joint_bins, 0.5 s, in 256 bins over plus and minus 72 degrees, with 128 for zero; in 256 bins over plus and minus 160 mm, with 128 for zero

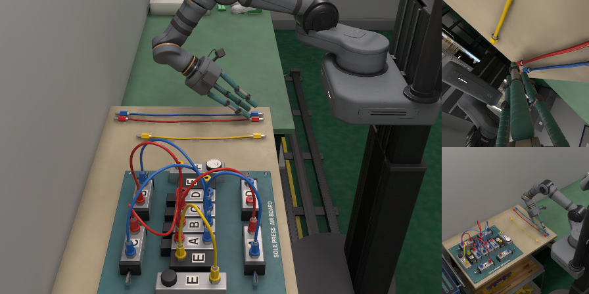R joints 38 -51 61 84 -20 104 -113, 371 16 46, -79 5 -61, 61 -4 -79, 28. Torso joints 863. Base. Camera 450 1322 853, 0 -81 -59, -100 -1 1

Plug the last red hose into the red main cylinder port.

129 123 132 131 133 118 131 56 128 128 128 128
